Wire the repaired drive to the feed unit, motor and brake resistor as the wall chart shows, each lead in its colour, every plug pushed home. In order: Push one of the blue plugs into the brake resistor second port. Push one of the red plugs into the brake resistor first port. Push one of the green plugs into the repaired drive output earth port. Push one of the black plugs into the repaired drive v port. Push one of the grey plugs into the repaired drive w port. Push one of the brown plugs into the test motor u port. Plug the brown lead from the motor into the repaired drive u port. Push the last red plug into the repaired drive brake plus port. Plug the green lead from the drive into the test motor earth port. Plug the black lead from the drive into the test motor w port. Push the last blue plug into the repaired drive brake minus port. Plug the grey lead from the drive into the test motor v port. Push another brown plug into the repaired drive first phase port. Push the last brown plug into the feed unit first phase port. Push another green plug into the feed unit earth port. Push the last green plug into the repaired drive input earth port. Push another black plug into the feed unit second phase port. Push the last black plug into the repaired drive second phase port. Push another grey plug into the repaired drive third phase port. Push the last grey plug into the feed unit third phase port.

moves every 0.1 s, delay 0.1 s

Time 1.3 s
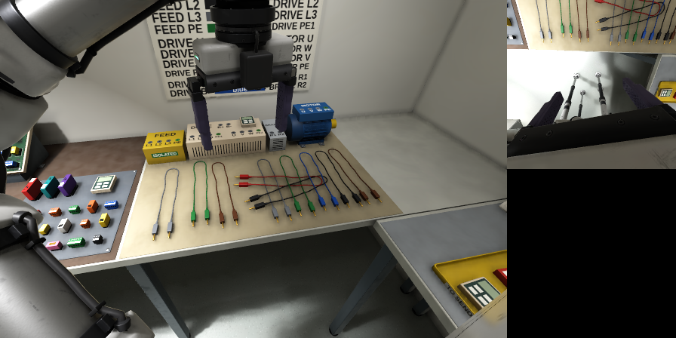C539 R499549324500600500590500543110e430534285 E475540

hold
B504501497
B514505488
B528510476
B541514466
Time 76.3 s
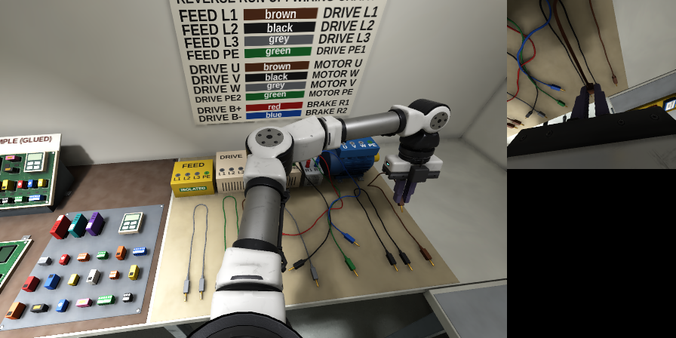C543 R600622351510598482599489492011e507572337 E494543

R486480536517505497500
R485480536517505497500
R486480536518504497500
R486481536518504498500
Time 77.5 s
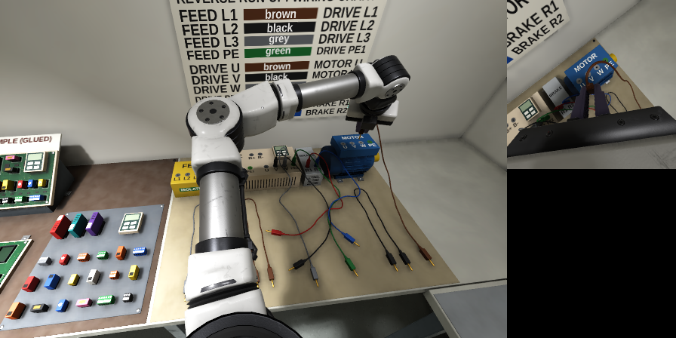C543 R581596398525582552593494464011e483559333 E494543

R492510523514503497500
R496527513509503498500
R499533505505502499500
R500528502
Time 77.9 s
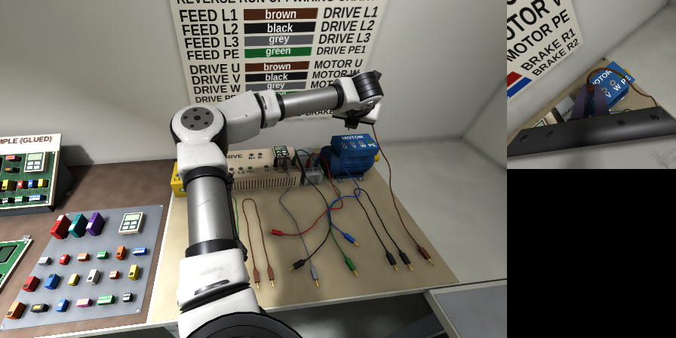C543 R578602407530570564591498459011e478564333 E494543

R500516500
hold
hold
hold
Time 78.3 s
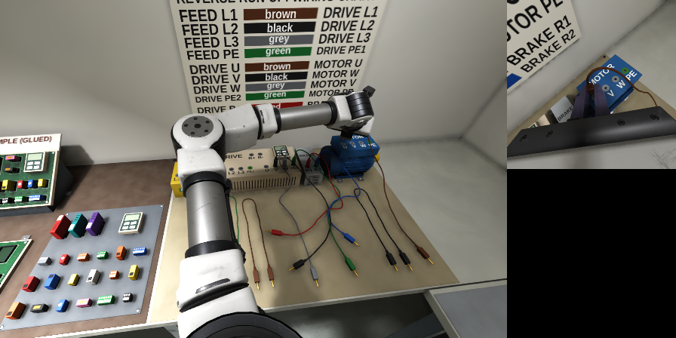C543 R578608407530570565591498459011e477566333 E494543

R500505497500500501500
R499510494
R499509495
R499505499
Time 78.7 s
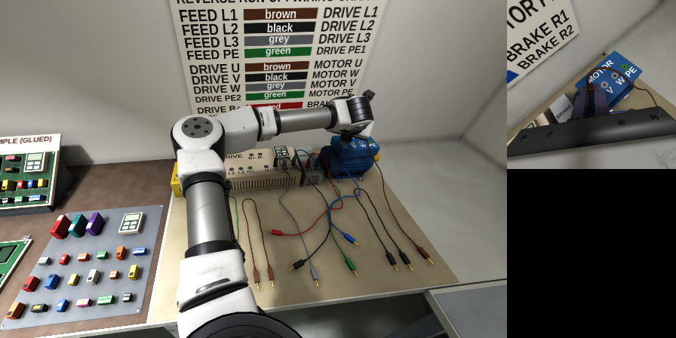C543 R578611405530570565591499459011e477567333 E494543

R500504500
R500506500
R500507500
R500507500
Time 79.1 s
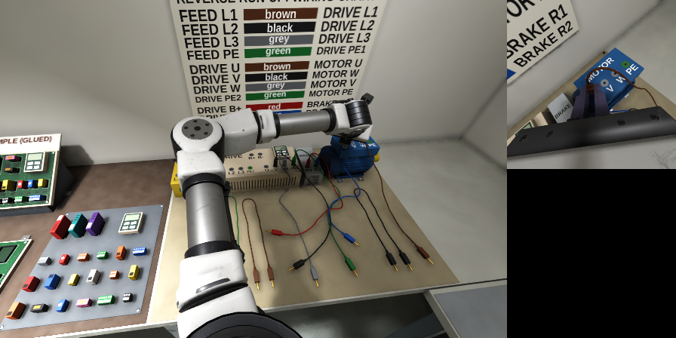C543 R578613405530569565591499459011e477568333 E494543

hold
hold
R500508500499500501500
R501513500498500501500
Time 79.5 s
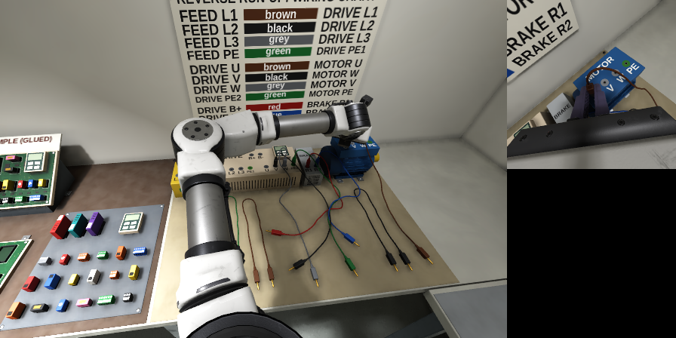C543 R578614405530569566591500459011e477569333 E494543

R501516500
R501515501498500501500
R501517501
R501517501
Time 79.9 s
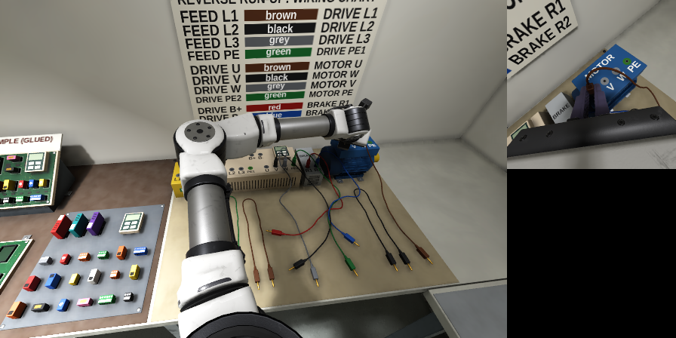C543 R578616406529569566591500459011e478570334 E494543

R501515501497500501500
R501513501
R501509501
R500504500498500501500
R500501499499500500500
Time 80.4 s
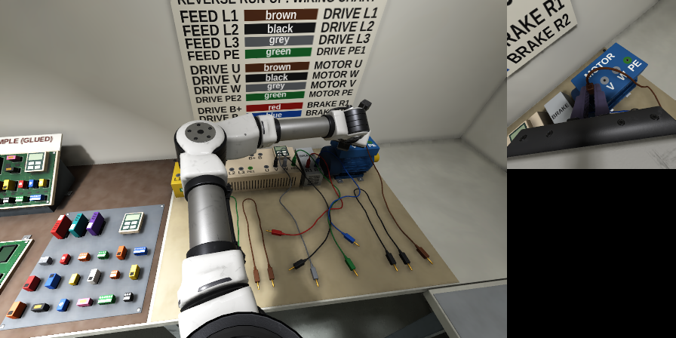C543 R578616406529570565591500459011e477570334 E494543

R500498499
hold
R500498499500500500500
hold
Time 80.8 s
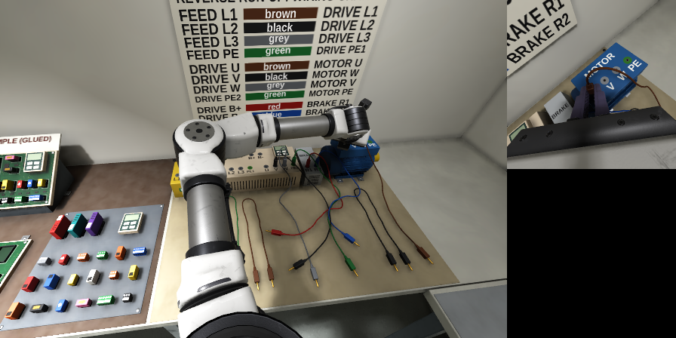C543 R578616405529570565591500459011e477569333 E494543

hold
R500498499500500500510
R500498499500500500509
hold
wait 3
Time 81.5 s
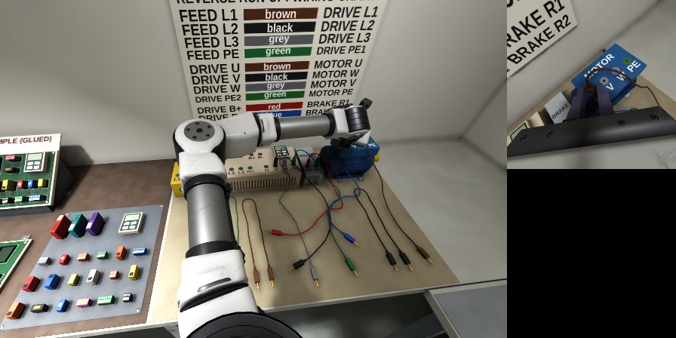C543 R578616405529570565591500459020e477569334 E494543

R499499499
R495490491
R492481481
R494478474496498501500
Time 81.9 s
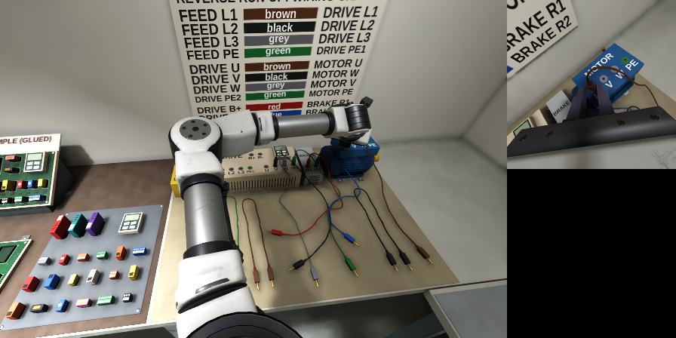C543 R576612401529570565591500459020e474566332 E494543

R499482470492497502506
R506490470487495503500
R511498472484493503500
R515503475483492503500
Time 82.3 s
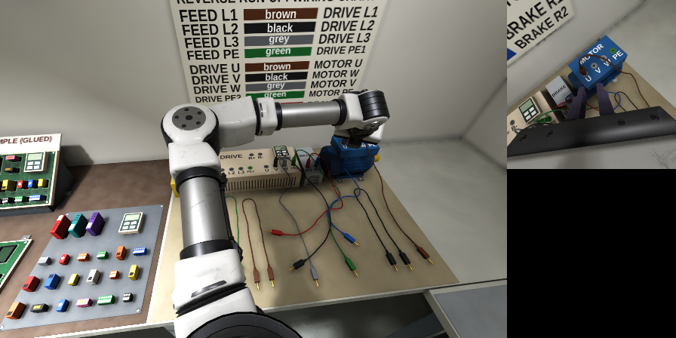C543 R578607388523581554594496466025e478560332 E494543

R516506477483493504500
R516506477483493504500
R516506477483493504500
R516506477483493503500
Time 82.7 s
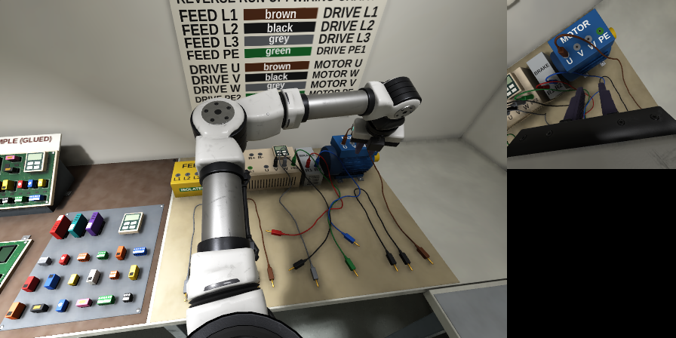C543 R585609378513593534597494478026e491559334 E494543

R516506477483492503500
R515507477483492503500
R516508477483493503500
R516510477482493503500
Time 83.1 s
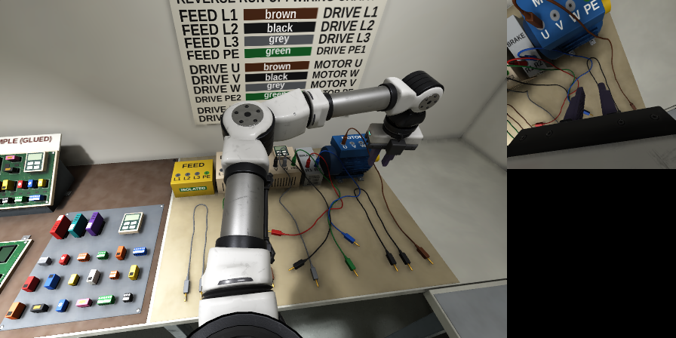C543 R592612368506599510599494491026e502562335 E494543

R516511477482493502500
R516513477483493502500
R517514477483493501500
R517517477483493501500
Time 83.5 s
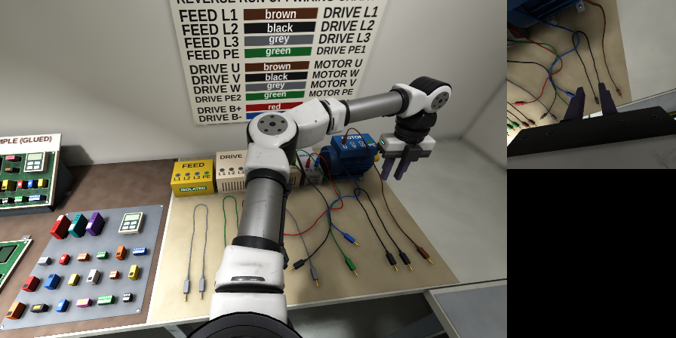C543 R599617358504599484600496503026e513569336 E494543

R517519477483493500500
R517521476483492499500
R517523476483492499500
R517526476483493498500
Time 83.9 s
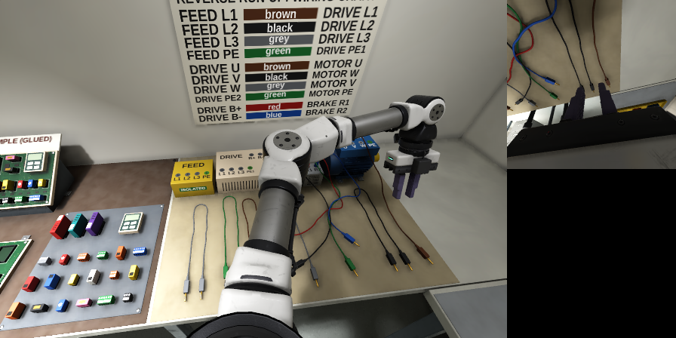C543 R606626348508591460599498515026e519579335 E494543

R517528476483493498500
R517528477483492498500
R517527477484492497500
R514523481486494497500
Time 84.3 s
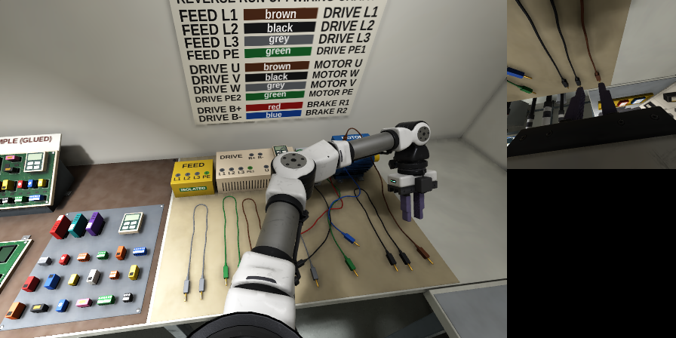C543 R614638338517578440597499526026e523593334 E494543

R510518485489495498500
R506510492
hold
R500500500500500500500
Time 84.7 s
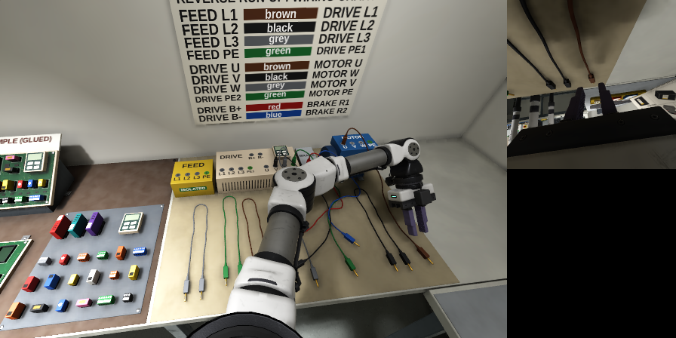C543 R617643334521572433595501530026e524598333 E494543

hold
R500501499
R502506493
R504512487
R505516485500499500500
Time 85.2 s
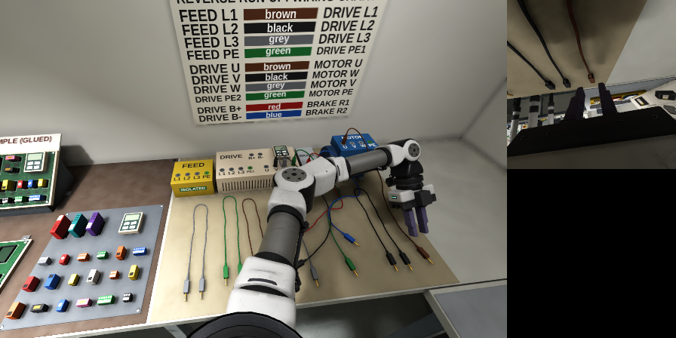C543 R617645332521571433595501530026e524600333 E494543

R505515485
R505514485
R504513486
R502508492500499500500
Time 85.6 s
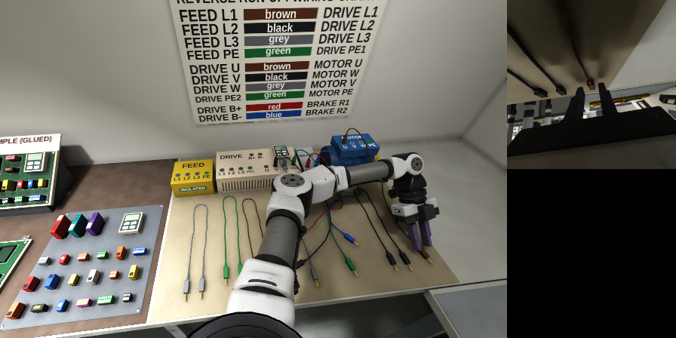C543 R620651326521571433595501531026e523604332 E494543

hold
hold
R500500500500500500474
hold
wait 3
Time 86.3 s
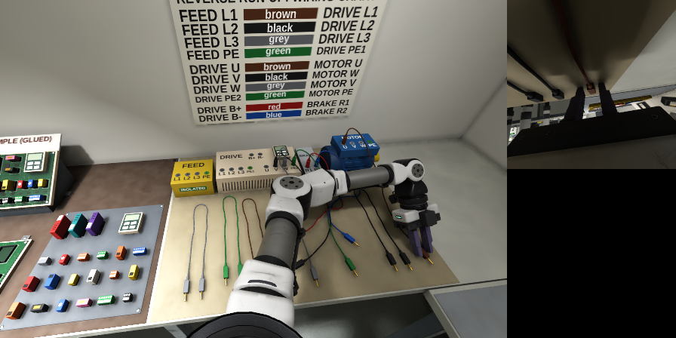C543 R620652324522571433595501532026e523604332 E494543

hold
hold
hold
hold
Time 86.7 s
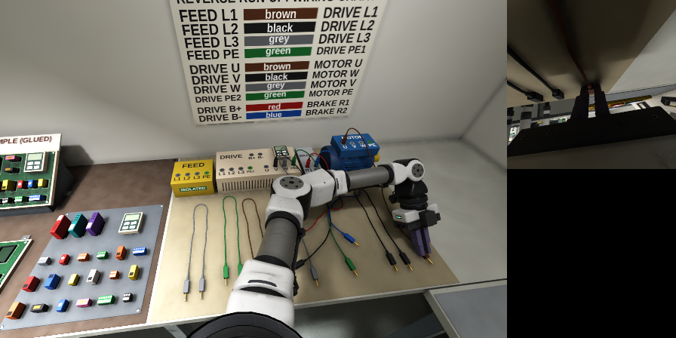C543 R620652324522571433595501532011e523604332 E494543

hold
R496486503505501500500
R492472506510503500500
R485463510514504500500
R479462513516505501500
